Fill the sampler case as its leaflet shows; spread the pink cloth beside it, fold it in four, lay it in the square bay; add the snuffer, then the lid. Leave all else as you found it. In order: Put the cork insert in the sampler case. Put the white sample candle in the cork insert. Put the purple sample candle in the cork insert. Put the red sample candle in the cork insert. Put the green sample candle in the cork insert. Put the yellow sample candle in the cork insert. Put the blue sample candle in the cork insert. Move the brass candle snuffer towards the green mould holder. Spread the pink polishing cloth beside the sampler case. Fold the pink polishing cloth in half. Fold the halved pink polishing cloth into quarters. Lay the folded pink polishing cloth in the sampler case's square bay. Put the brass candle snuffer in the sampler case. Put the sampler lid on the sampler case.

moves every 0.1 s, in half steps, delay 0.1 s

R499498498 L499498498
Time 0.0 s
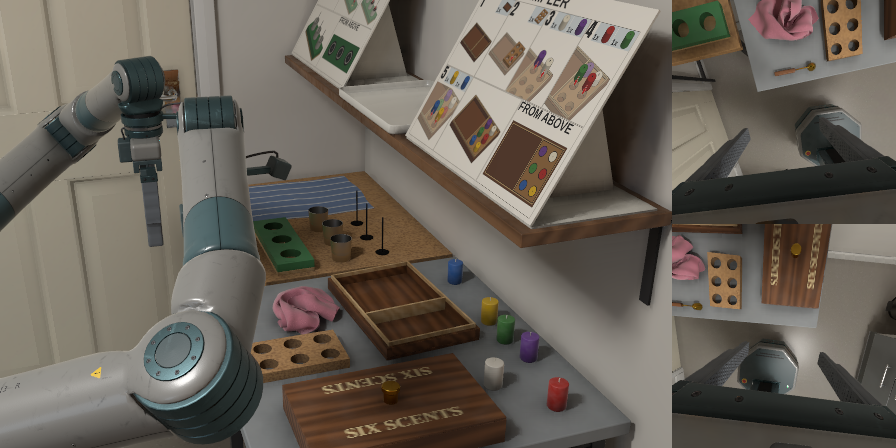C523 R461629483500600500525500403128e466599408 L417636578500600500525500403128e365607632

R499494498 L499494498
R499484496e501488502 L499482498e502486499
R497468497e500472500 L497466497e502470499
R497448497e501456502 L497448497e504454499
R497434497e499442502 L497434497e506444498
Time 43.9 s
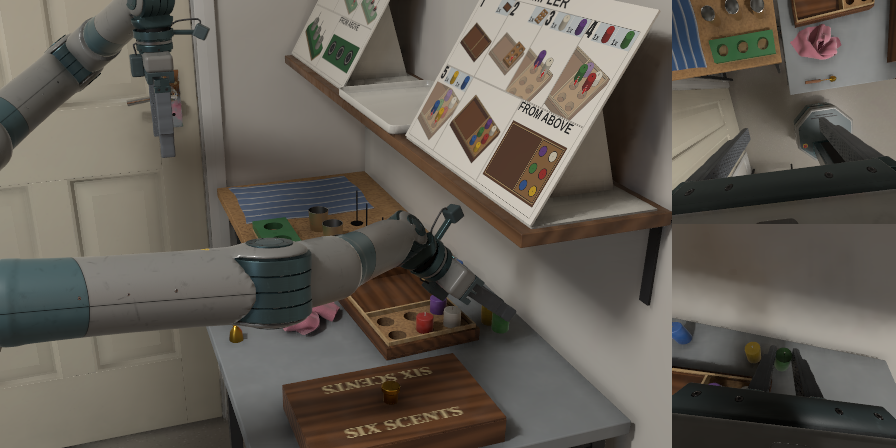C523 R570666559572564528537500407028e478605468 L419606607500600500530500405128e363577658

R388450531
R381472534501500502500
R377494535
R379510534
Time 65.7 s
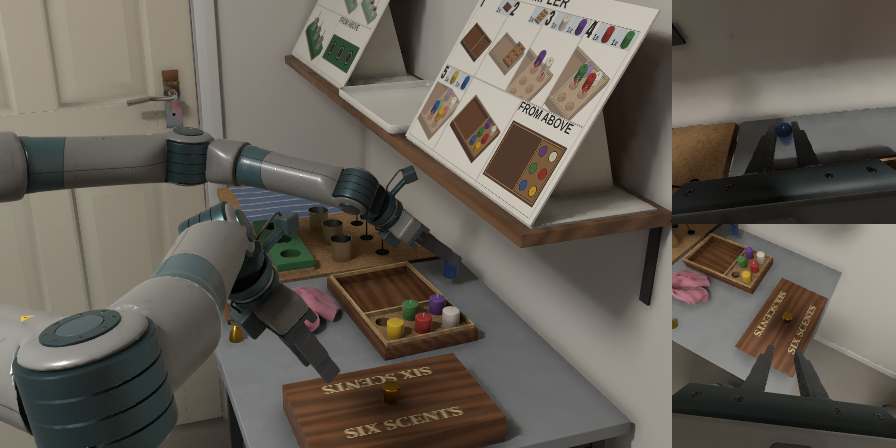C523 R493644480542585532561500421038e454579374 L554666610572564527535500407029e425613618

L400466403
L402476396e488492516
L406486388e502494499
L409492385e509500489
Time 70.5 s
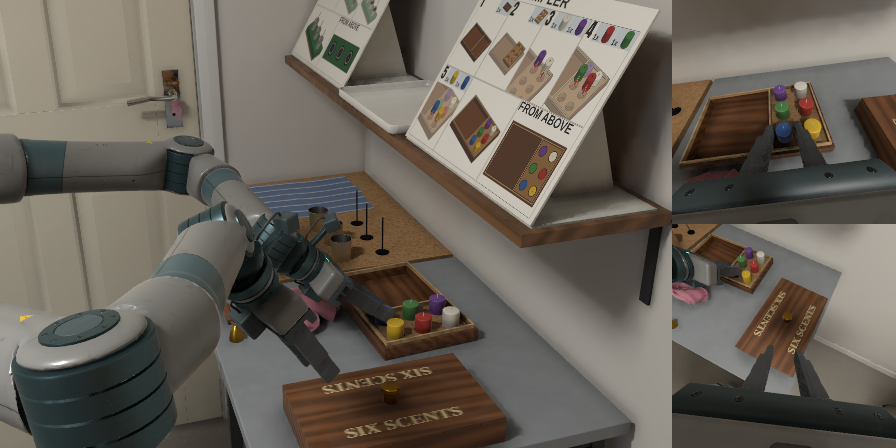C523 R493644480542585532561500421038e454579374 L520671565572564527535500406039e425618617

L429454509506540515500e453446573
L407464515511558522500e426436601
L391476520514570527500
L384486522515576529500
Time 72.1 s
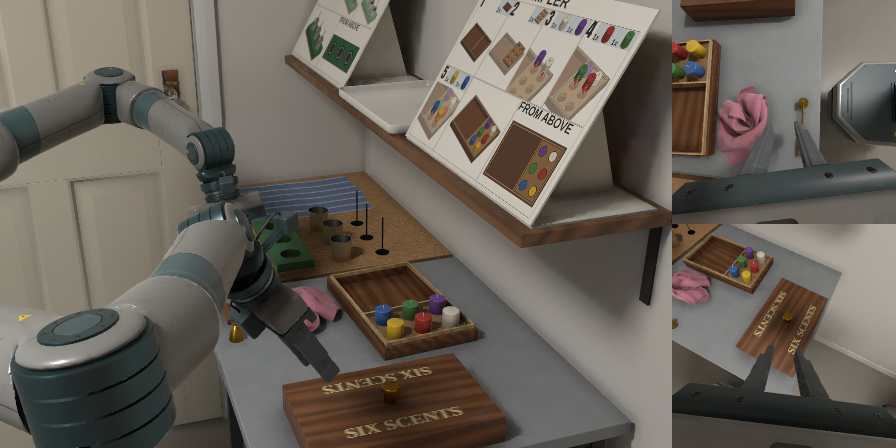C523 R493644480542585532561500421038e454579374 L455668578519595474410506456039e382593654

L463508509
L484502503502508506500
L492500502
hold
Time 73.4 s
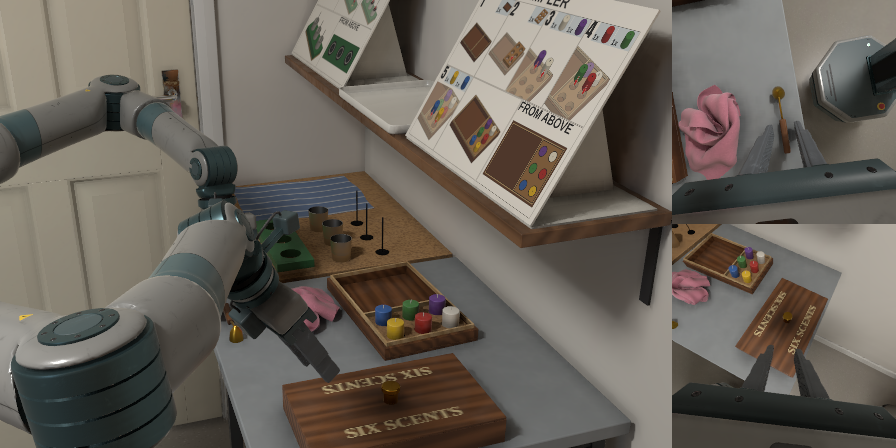C523 R493644480542585532561500420038e454579374 L448678577507597475404500472039e384597653

hold
hold
hold
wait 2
L498498499500500500462
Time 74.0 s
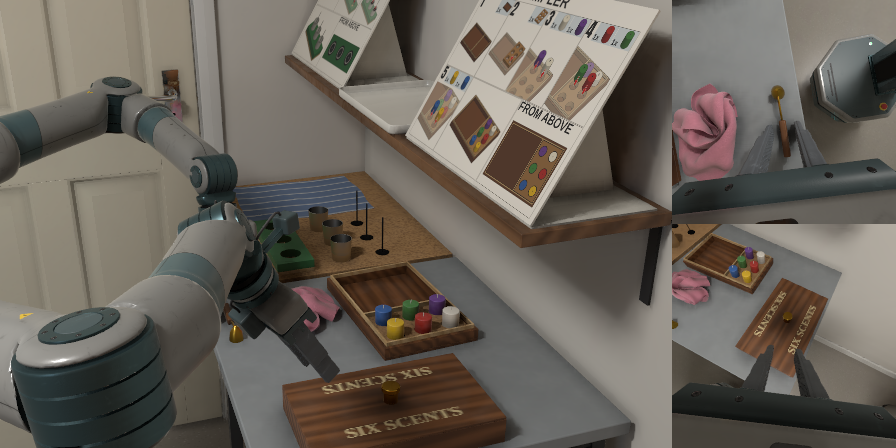C523 R493644480542585532561500421038e454578374 L448680577507597475404500472039e384598653

hold
hold
hold
hold
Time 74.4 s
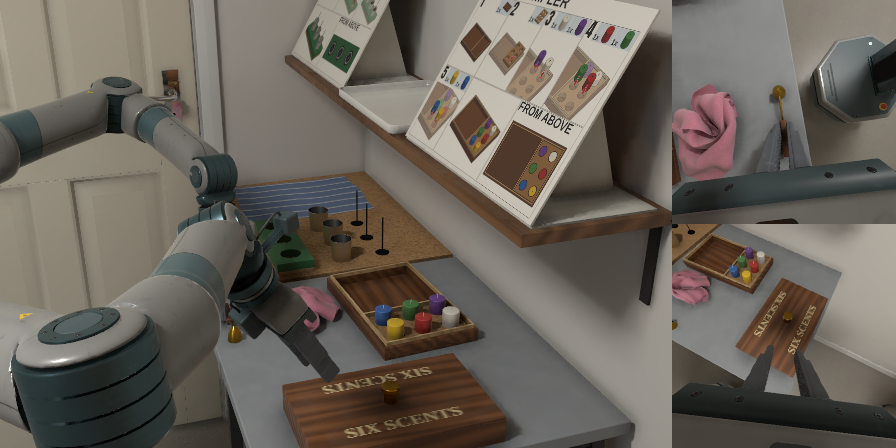C523 R493644480542585532561500421038e454578374 L448680577507597475404500472012e385598653

hold
L489482499500496500500
L480468497500488500500
L466464504500466500500
L458472513500442500500
L462484526500422500500
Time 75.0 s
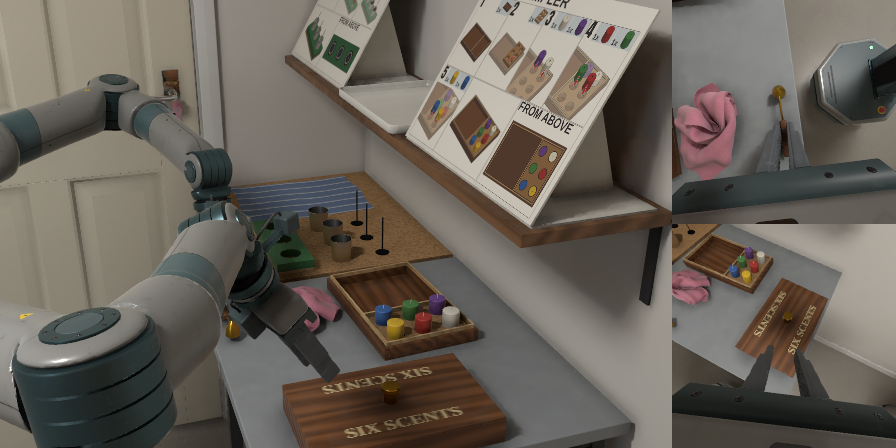C523 R493644480542585532561500421038e454578374 L446678576508597475405500469012e382596654

L473490535500412500500
L485496542500410500500e459498516
L492498544500408500500e472496511
L495498545500408500500
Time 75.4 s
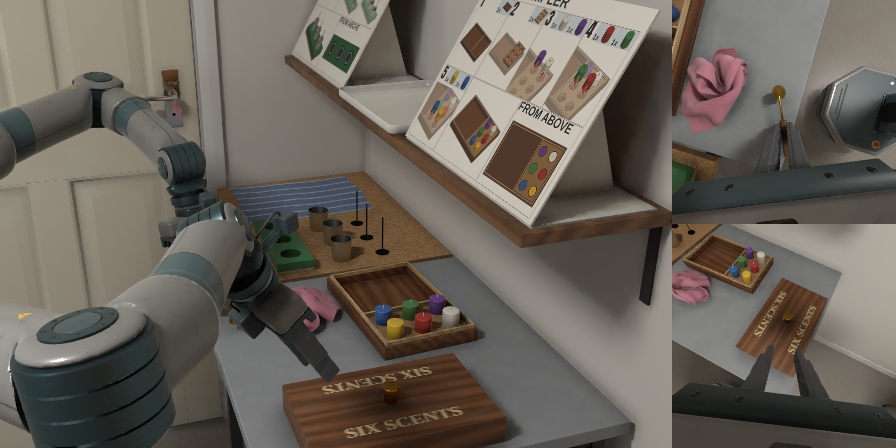C523 R493644480542585532561500421038e454579374 L441675581519597482430500429012e374596657

L497498547500406500500
L500500548500406500500
L505502551500408500500
L520504554500412500500
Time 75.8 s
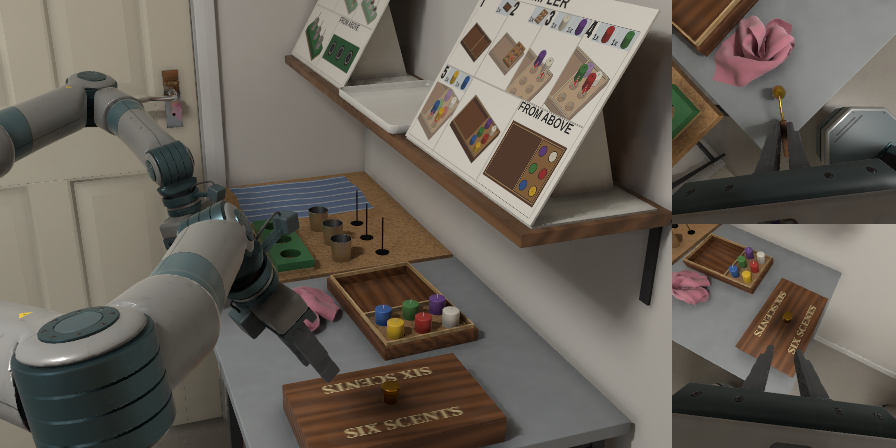C523 R493644480542585532561500421038e454578374 L440675589525597493474500403012e371596659

L533512555500420500500e524508491
L537522545500440500500e525508493
L530528531502464499500
L517522516502482499500
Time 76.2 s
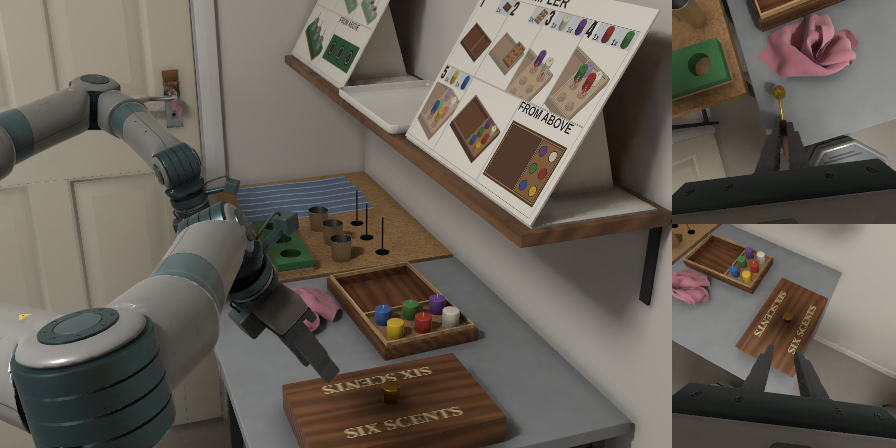C523 R493644480542585532561500421038e454579374 L444677597525597505519500402012e373598658

L506514507
hold
hold
hold
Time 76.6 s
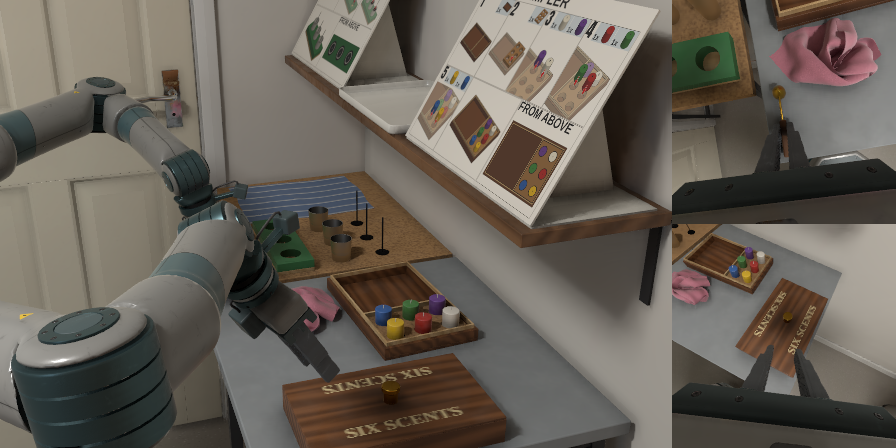C523 R493644480542585532561500421038e454579374 L447680600525597507527501404012e375599657

hold
hold
hold
L499498498
L499498498499500498500
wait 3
L498498501500500500514
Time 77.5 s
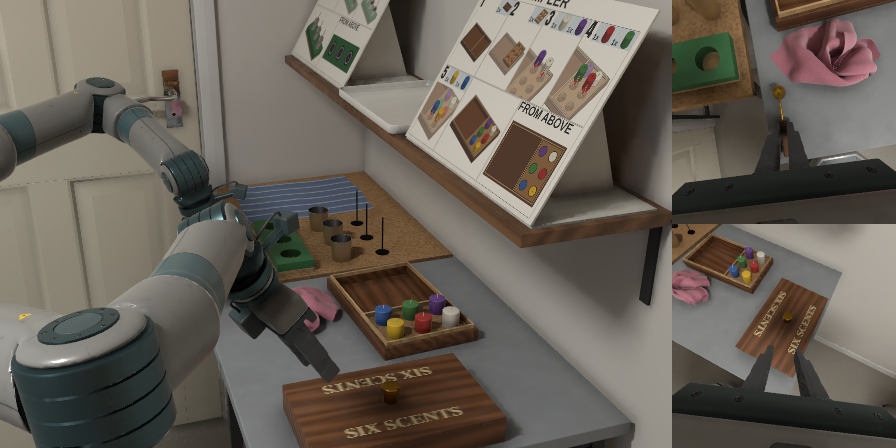C523 R493644480542585532561500421038e454579374 L447680599525597507527500404012e375599657

hold
hold
hold
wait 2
R496502520498500501508 L495482497
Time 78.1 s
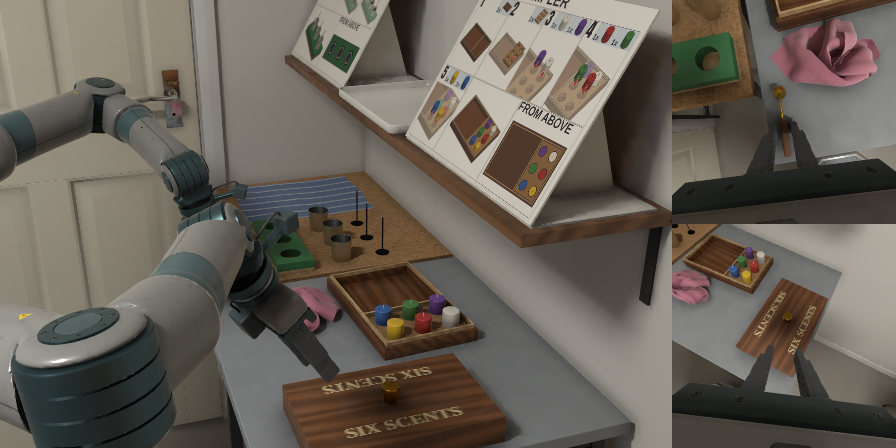C523 R493644480542585532561500421038e454579374 L447680599525597507527500404026e375599657

R494504543497498503500 L489462497500502500500
R491510580495496504500e558474589 L481432506499508496500
R488514608493494506500 L473412523498518492500
R486516629493494506500 L465406550497534489500
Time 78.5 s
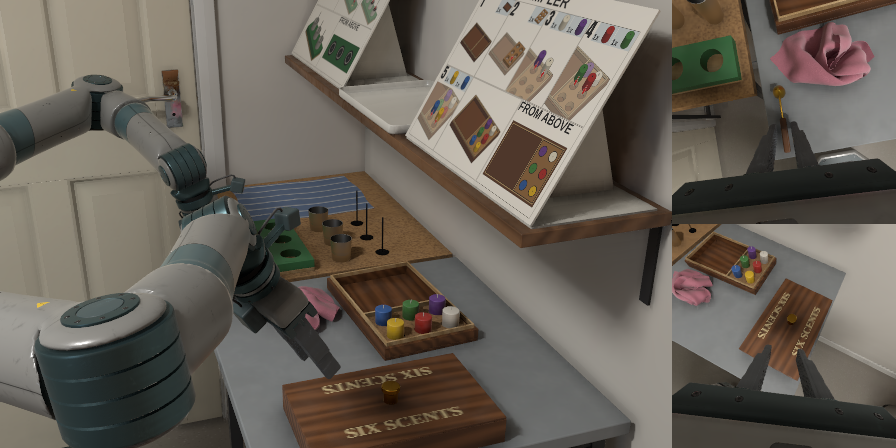C523 R493645485541586532561500421046e458577380 L446676599526596507526500403026e373597658

R483518639494494508500 L459408573495548485500
R482518643494494508500e566484658 L457414588496556480500
R483518645492494509500e557486663 L457416592496558478500
R485520644492494509500e546490668 L457418594496560478500
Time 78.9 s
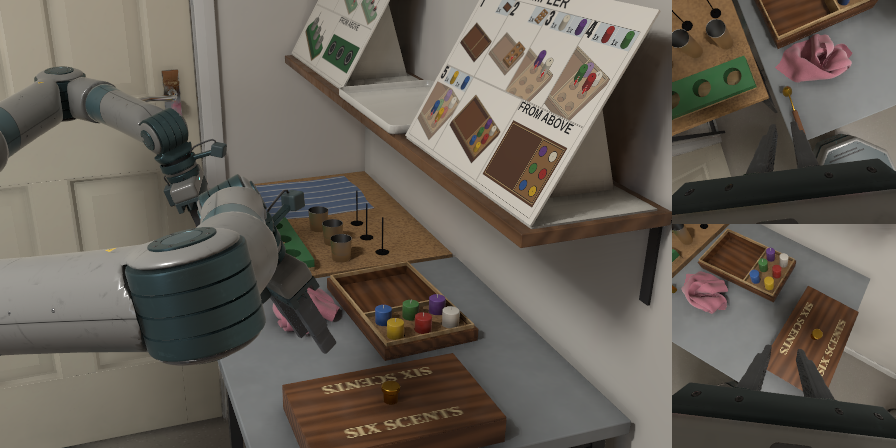C523 R491648506536589529564499423046e470573403 L440661609533594498504497400026e351594663

R485520644492494509500e537498664 L457418594496560478500
R484520643494494508500e527504659 L457418592496562478500
R484518643494494508500e517510656 L455416593496560478500
R484518643494492508500e508514654 L454416591496560478500
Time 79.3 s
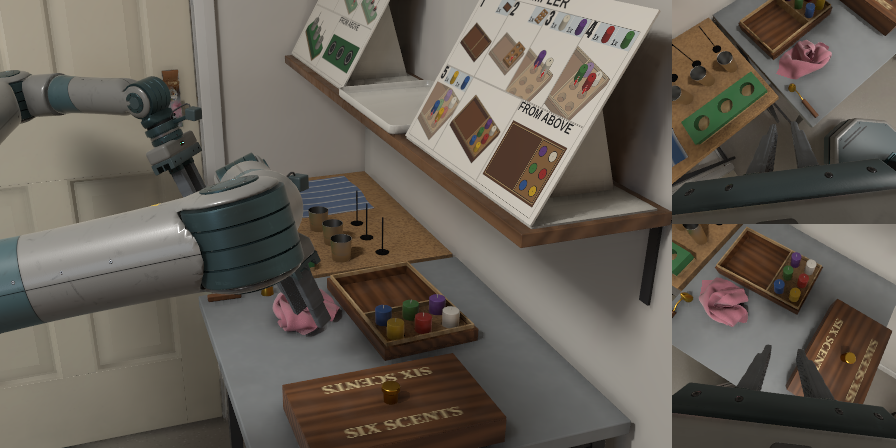C523 R488651530531592526566499425046e476571430 L433649624541590483471495405026e325596663

R484518643494492508500 L455418587496558478500
R484518643494492508500 L462428574496552480500
R484520643493494506500 L469444557497540484500
R486518642493494506500 L479464535499526490500
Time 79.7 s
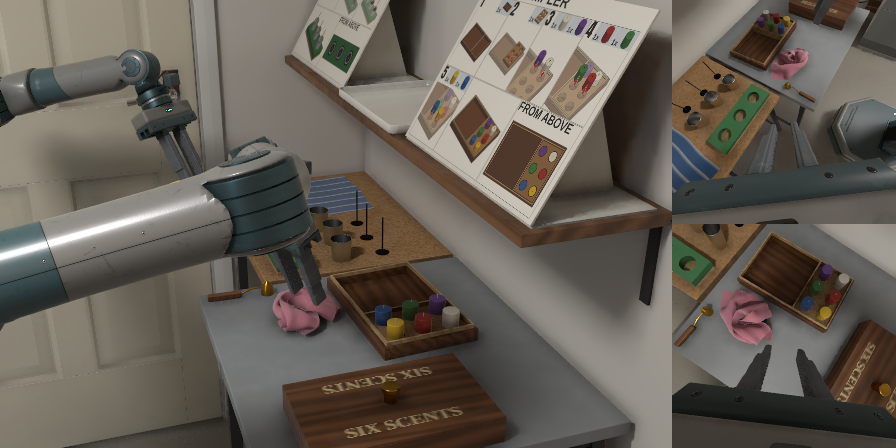C523 R486655553525594523569499428046e477574454 L426636639543584467442498419026e314598661

R486518642493494506500 L489478518
R484518643496494507500
R484518641496494507500 L498494501500502500500
R485518640496494507500
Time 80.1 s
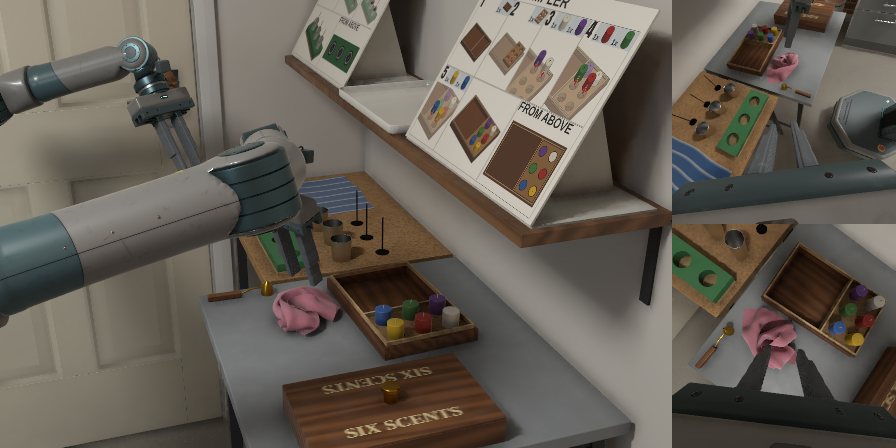C523 R484658573521596520571499430046e472579479 L424632644543582461433500426026e313598661

R486516636493494506500
R488514614495494506500
R489510589497496503500
R495506554
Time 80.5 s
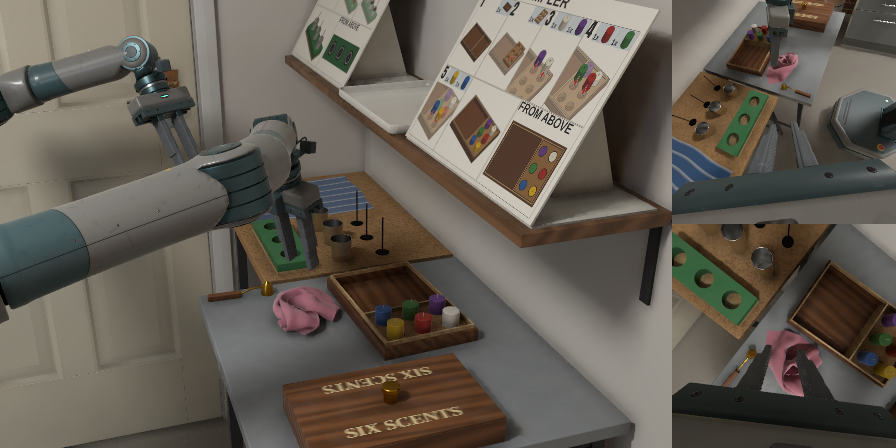C523 R482661596515597516574500432046e461587503 L424632644542582461432500426026e313598661

R498502528
hold
hold
hold
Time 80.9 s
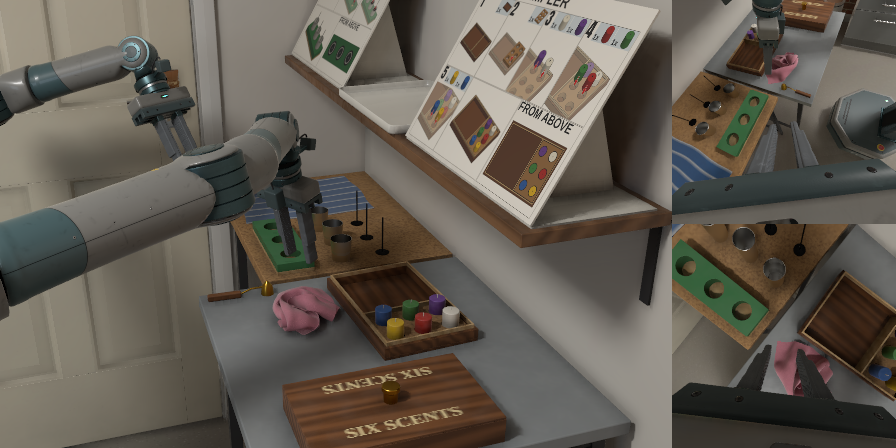C523 R481662605514598515574500433046e455590511 L424632644542582461432500426026e313598661

hold
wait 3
R500496494 L498496494
hold
hold
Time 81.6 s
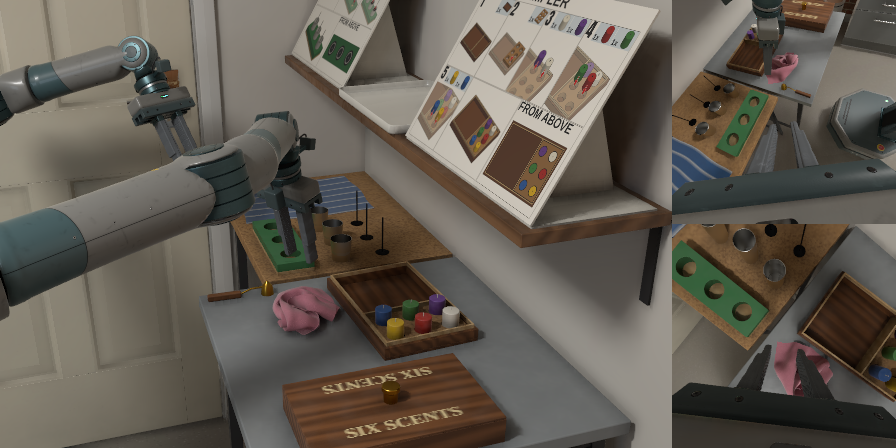C523 R481662606514598516574500433046e455590511 L424632644542582461432500426026e313598661

hold
hold
R498510499498498501490
R499526498
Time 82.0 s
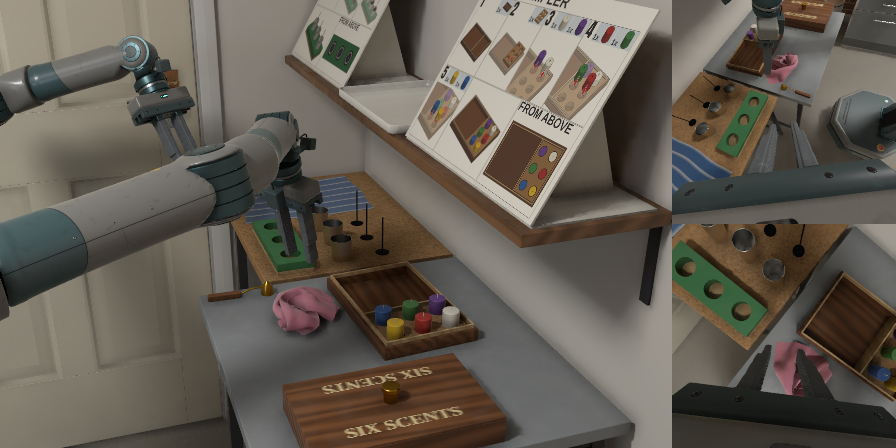C523 R481662605514598516574500433046e456590511 L424631643542582461432500426026e313598661

R500554500497498503500
R504572499497500503500
R502580499497500503500
R502576499
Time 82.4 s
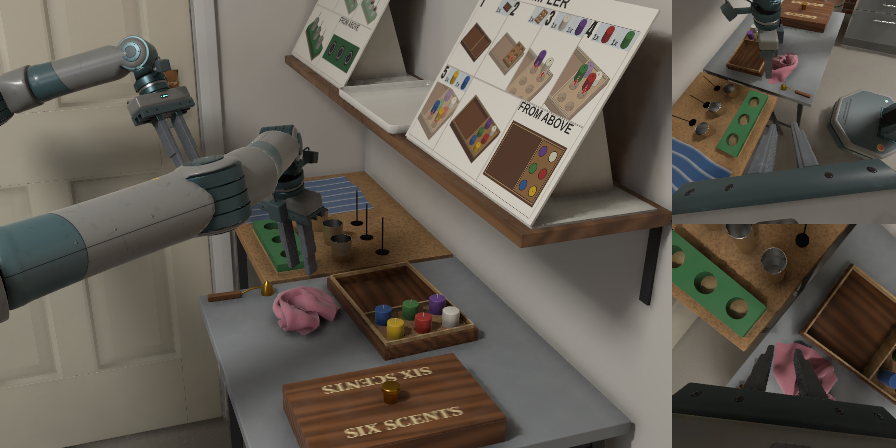C523 R482671606512598514575500434036e454594513 L424631643542582461433500426026e313598661

R499560498
R499542496500500500500
R499522496
hold
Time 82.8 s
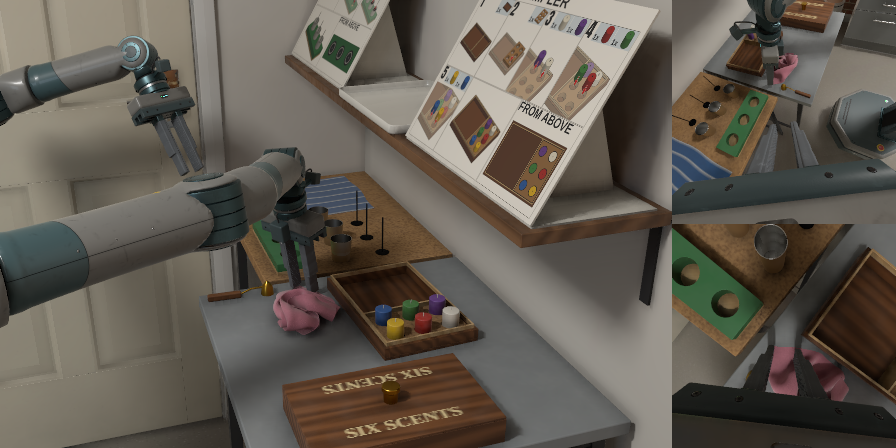C523 R482680606512598513575500434036e453601515 L424631643542582461432500426026e313598661

hold
hold
R499502498500500500490 L499498498500500500514
R499502498500500500490 L499498498
R499502496500500500490
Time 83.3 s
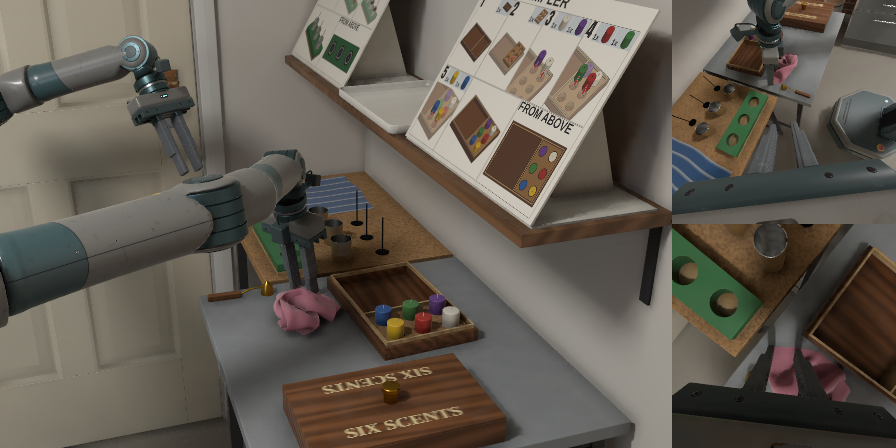C523 R482681606512598513575500434036e453602515 L424631643542582461432500426026e313598661

R499502496500500500490
R499502496500500500492
R499502496500500500492
R499502496500500500495
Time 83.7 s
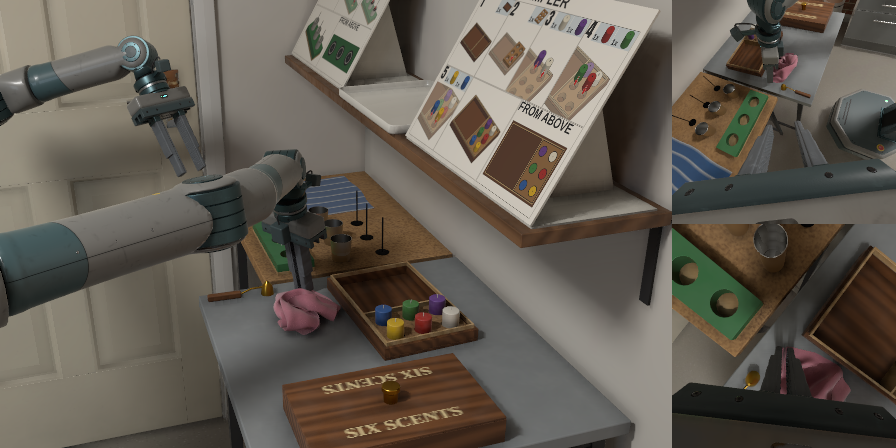C523 R482681606511598513575500434008e453602515 L424631643542582461432500426040e313598661

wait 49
R499500496
R499484496
R500460494499502498500
R501424481501512496500
